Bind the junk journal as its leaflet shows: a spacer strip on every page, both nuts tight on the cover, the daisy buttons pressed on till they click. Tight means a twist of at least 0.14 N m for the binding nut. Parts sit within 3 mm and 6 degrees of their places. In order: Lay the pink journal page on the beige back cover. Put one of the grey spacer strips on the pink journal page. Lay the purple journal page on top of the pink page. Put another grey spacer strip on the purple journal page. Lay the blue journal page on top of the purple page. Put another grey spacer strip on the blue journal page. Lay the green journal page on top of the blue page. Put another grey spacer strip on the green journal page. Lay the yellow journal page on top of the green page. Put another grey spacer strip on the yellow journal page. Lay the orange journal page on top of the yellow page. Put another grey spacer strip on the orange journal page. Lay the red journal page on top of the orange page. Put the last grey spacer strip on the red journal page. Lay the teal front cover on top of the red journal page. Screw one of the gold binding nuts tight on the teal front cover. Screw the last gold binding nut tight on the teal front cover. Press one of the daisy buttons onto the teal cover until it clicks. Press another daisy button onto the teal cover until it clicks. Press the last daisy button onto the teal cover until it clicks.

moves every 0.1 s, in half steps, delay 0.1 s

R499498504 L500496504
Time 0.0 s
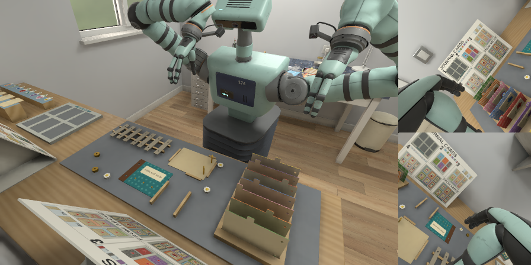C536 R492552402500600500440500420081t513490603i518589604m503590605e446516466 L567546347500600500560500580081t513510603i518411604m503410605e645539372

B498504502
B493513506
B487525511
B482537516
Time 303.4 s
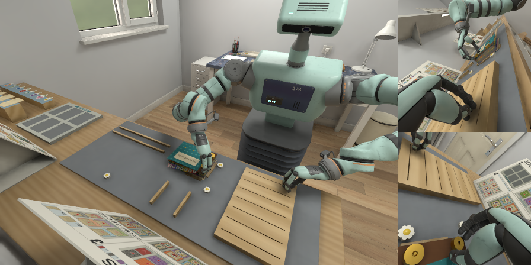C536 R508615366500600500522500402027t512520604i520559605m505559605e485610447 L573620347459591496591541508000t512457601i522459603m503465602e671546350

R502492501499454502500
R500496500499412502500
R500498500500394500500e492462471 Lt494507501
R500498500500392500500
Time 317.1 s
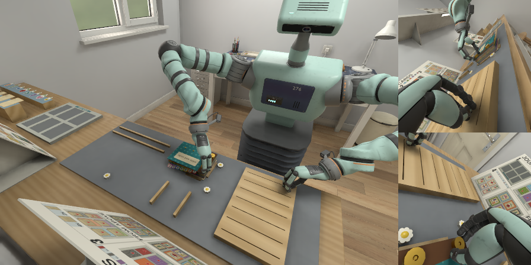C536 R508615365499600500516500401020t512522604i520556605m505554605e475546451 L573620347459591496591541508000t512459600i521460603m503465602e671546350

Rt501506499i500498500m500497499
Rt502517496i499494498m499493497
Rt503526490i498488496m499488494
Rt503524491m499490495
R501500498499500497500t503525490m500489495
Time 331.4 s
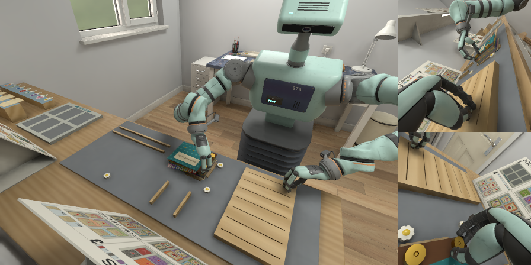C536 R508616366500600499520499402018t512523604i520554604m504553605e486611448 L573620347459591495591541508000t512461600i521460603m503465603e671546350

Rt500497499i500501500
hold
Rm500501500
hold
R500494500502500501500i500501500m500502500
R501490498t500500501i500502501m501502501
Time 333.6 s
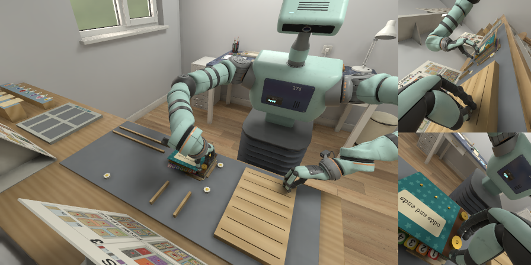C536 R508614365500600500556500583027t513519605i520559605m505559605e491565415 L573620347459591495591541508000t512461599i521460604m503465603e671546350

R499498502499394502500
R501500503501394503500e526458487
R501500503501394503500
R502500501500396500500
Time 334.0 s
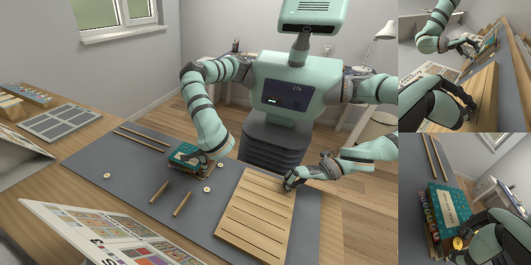C536 R508614365500600500481500598027t513519605i520559605m505559605e499553410 L573620347459591496591541508000t512461599i521460604m503465603e671546350

R502498501500396500500e492472514
R502498501500396500500
R500498500500398500500
R499498502500398500500
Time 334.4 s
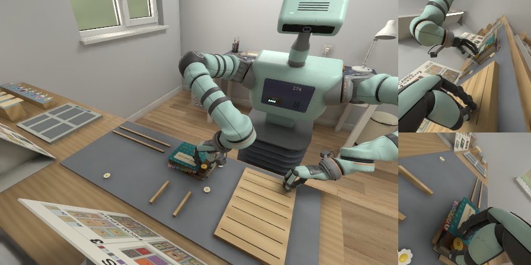C536 R508614365500600500416500555027t513519605i520559605m505559605e497545414 L573620347459591496591541508000t512461599i521460604m503465603e671546350

R499498502500398500500e458488548
R500498500501398498500 Li499501499
R500498500501398498500
R499498502501398498500
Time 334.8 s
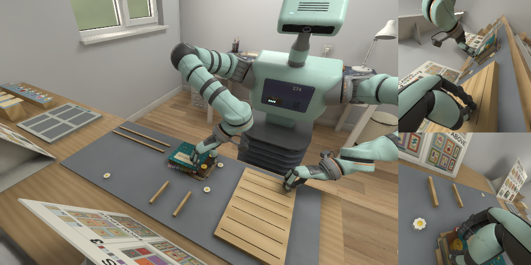C536 R508614365499600500402500479027t513519605i520559605m505559605e489542424 L573620347459591496591541508000t512461599i521460604m503465603e671546350

R499498502501398498500
R499498502501398498500
R499498502499398497500
R498500499499410497500
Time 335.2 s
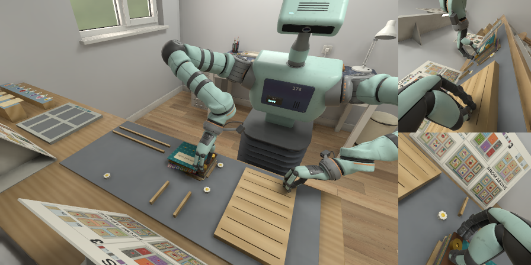C536 R509614365499600501446501416027t513519605i520559605m505559605e479543440 L573620347459591495591541508000t512461599i521460603m503465603e671546350

R496506499499450497500
R498510499
R500508500
hold
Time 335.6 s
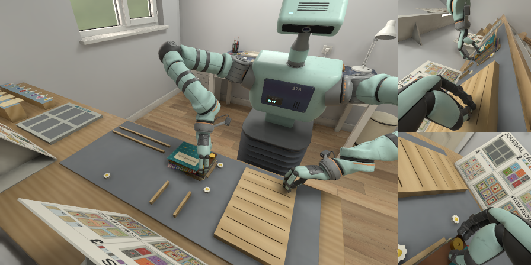C536 R508615365499600500485500401027t513519605i520559605m505559605e475546448 L573620347459591495591541508000t512461599i521460603m503465603e671546350

Rm500501500
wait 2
R497500501
R495500502498502499500t499501500
hold
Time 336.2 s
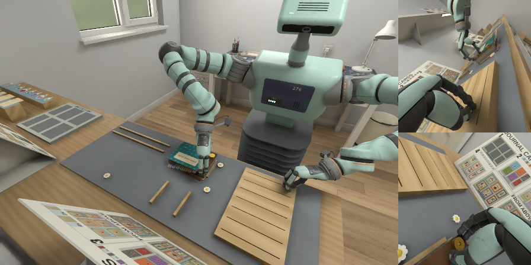C536 R508616365500600500485500401027t513519605i520559605m505559605e475546448 L573620347459591495591541508000t512461599i521460603m503465603e671546350

hold
hold
R500502500t499505500i500494500m500495500
Rm500490500
Ri500494500m500495500
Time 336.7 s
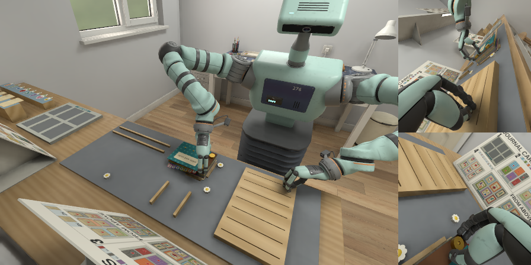C536 R508616365500600500484500401024t513520605i520557606m505557605e475546449 L573620347459591495591541508000t512461599i521460603m503465603e671546350

Rt500506500i500494500m500495500
R498502499t500506500m500497500
Rt500507500i499498500
Rt500507498i499496499m500497499
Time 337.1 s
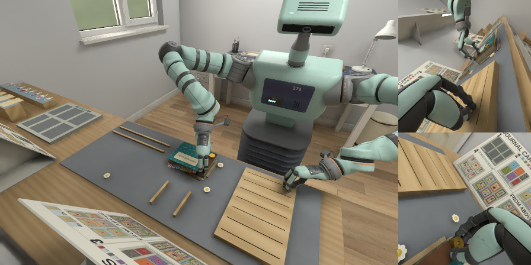C536 R508616365500600500484500401016t513523606i521551606m506551606e475546449 L573620347459591495591541508000t512461599i521460603m503465603e671546350

Rt501517495i498491497m499494497
R499504502500526500500t500509497i499494498m500497498
R499502502500570500500t501510497i499494498m500496498
R500502500500600500500t502514495i498492497m500494497
R500502500500612500500t503517495i498491497m499492497
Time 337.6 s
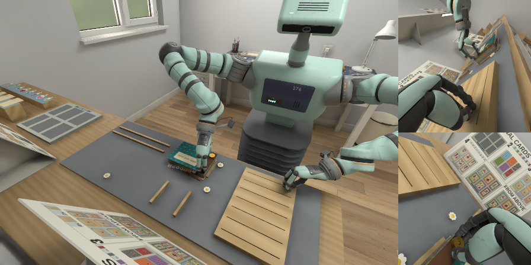C536 R508616366500600500461500408014t511524605i521550606m506551605e476546445 L573620347459591495591541508000t512461599i521460603m503465603e671546350

R500502500500614500500t504519494i498491497m499492497 Li500501500
R502502501502612501500t505521493i498490497m499491496
R501502503501612503500
R501502503501612503500t506521493
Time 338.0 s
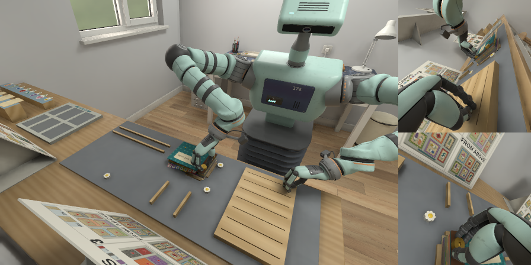C536 R508616366501600499405501467013t510525604i520549605m505550605e486544427 L573620347459591495591541508000t512461599i521460604m503465603e671546350

R502502501502612501500t506518494i498493497m500492496
R502502501502614501500
R504502501500588500500t506517495m500493497
R504502501500542500500
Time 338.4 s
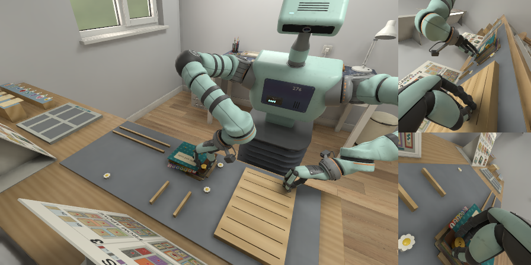C536 R508616366500600500413500549013t511525604i520549605m505551605e495547415 L573620347459591495591541508000t512461599i521460604m503465603e671546350

Rt505518494i498490497m500491496
hold
hold
hold
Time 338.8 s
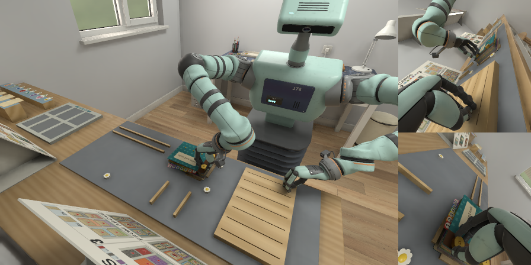C536 R508616366500600500423500564013t512526604i521550606m505551605e497548413 L573620347459591495591541508000t512461599i521460604m503465603e671546350

R501502498500540500500
R503502499501572498500t505517495
R503502499501552498500
R502502501t506515495i497491497
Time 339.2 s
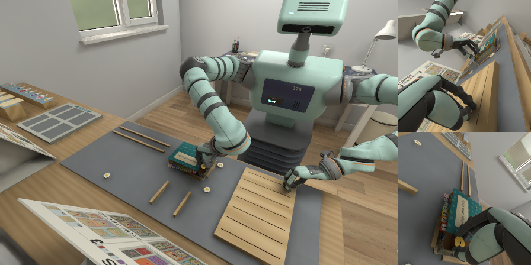C536 R508616366500600500447500585013t511526604i521550606m505552605e498550411 L573620347459591495591541508000t512461599i521460604m503465603e671546350

R502502501500504500500
Rt506514495 Li499501499
Rm499491496
Rt505515495
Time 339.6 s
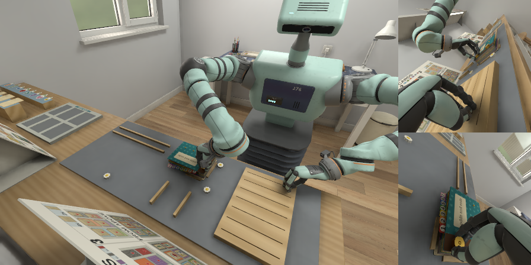C536 R508616366500600500450500587013t512525604i520550606m505552605e499551411 L573620347459591495591541508000t512461599i521460603m503465603e671546350

Rt505517494i498490496
R503502499498522499500t505518494i498489496m500490496
R503502499498558499500t505519494
R503502499501562498500t505519493m500489495
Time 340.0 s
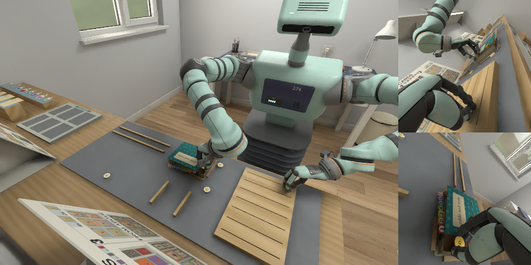C536 R508616366499600499461500592013t512526604i521550606m505552605e499551411 L573620347459591495591541508000t512461599i521460603m503465603e671546350

R503502499501534498500
Rt506518494
hold
hold
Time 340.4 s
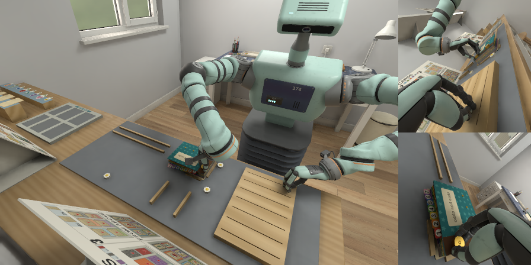C536 R508616366500600500482500598013t512526604i521550606m506552605e498554410 L573620347459591495591541508000t512461599i521460603m503465603e671546350

R503502499500540500500t505517494m499489495e494530500
R503502497500572500500
R503502499499552497500t505516495i497489496m499490495
R503502499498520499500t505515495
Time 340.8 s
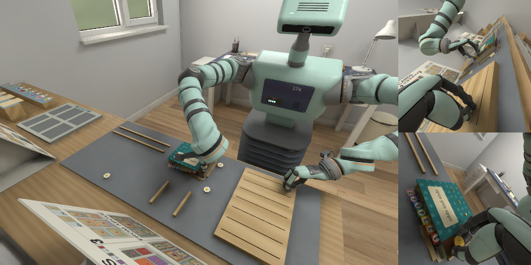C536 R508616366500600500513500599013t512526604i521551606m505552605e497558411 L573620347459591495591541508000t512461599i521460603m503465603e671546350

hold
Rt506516495
hold
R503502499500522500500
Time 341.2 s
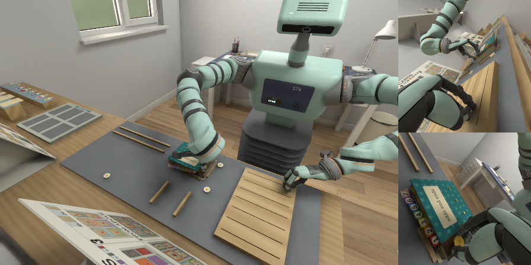C536 R508616366500600500517500599013t512526604i521551606m505551605e496560411 L573620347459591495591541508000t512461599i521460603m503465603e671546350

R501502496498558499500e485526511
R501502496499564497500
R501502498501536498500
hold
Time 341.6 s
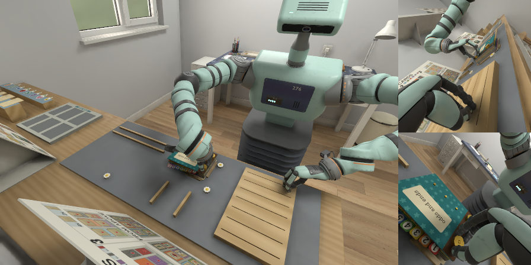C536 R508616365500600500549500587013t513526604i521551606m505551605e493563414 L573620347459591495591541508000t512461600i521460603m503465603e671546350

hold
hold
R501502496497540501500
R501502496497572501500
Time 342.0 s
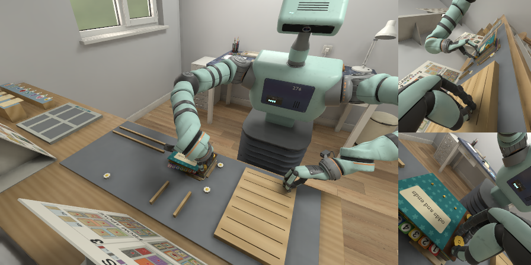C536 R508616365500600501550499587013t513526604i521551606m505551605e493564414 L573620347459591495591541508000t512461599i521460603m503465603e671546350

R499502497498552499500
R501502498501520498500
R501502498500506500500m500492497
hold
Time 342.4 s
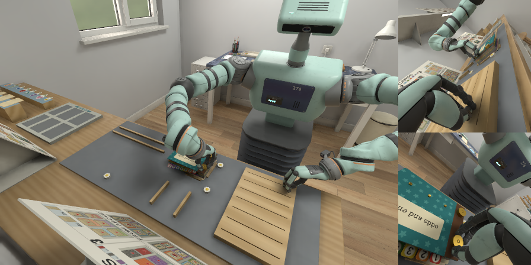C536 R509616365500600501576500565012t512526604i521552606m505549604e488571419 L573620347459591495591541508000t512461599i521460603m503465603e671546350

hold
hold
hold
Rt506515495m500494497
